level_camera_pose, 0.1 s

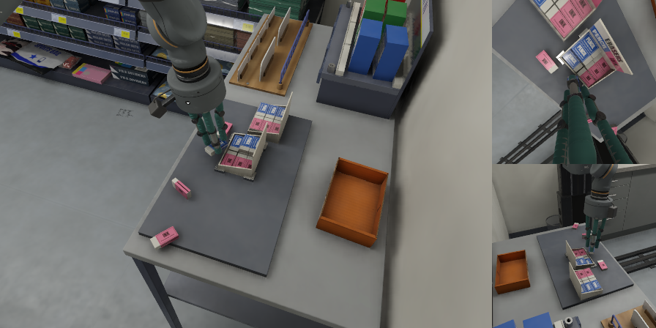R -48 569 520, 17 98 5, 95 -15 -28, 29. Camera 1483, 3 78 62, 100 -4 0
R488642380517598505595485472029

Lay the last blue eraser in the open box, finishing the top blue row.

R495642385518598509598482504026
